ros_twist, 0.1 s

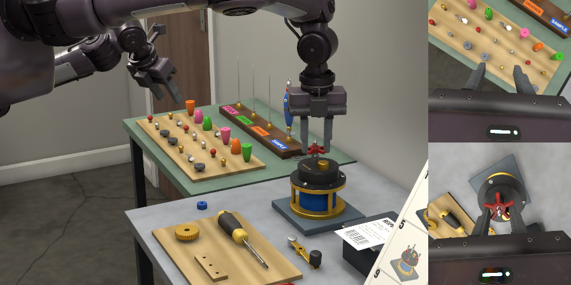R 496 -453 155, -1 0 -100, 66 -75 0, 33. L 540 13 164, 52 0 -85, 4 -100 3, 49. Base. Camera -629 -1207 693, 69 63 -36, 67 -75 -4

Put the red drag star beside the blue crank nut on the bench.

right_twist: {linear: {x: 0.000, y: 0.002, z: 0.026}, angular: {x: 0.00, y: 0.00, z: 0.00}}
right_gripper: {position: 0.000}
left_twist: {linear: {x: 0.000, y: 0.000, z: 0.000}, angular: {x: 0.00, y: 0.00, z: 0.00}}
left_gripper: {position: 0.049}
cmd_vel: {linear: {x: 0.000, y: 0.000}, angular: {z: 0.00}}
